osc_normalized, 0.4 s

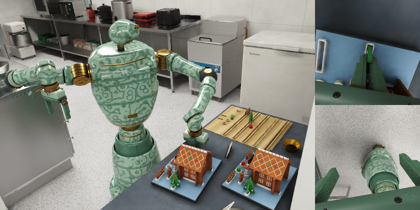R 361 -361 322, 0 0 -100, -76 -65 0, 110. L 550 237 60, -11 13 -99, 78 63 -1, 6. Base. Camera 1494 -182 871, -86 22 -47, 29 95 -9

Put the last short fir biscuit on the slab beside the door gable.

[0.000, 0.000, 0.000, 0.000, 0.000, 0.000, -1.00, 0.005, 0.003, 0.060, 0.000, 0.000, 0.000, 0.89, 0.000, 0.000, 0.000]
